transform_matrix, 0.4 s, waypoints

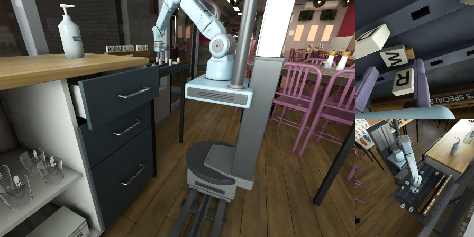R 585 -218 851, 0 0 -100, 8 100 0, 58. Base. Camera -127 988 982, 37 -83 -42, -91 -42 3
matrix: -0.997 0.083 -0.001 0.585 0.083 0.997 0.005 -0.218 0.001 0.005 -1.000 0.851; gripper: 0.058
base: 0.000 0.000 0.000

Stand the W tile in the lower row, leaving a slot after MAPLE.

matrix: -0.996 0.084 0.001 0.585 0.084 0.996 0.004 -0.220 -0.001 0.004 -1.000 0.819
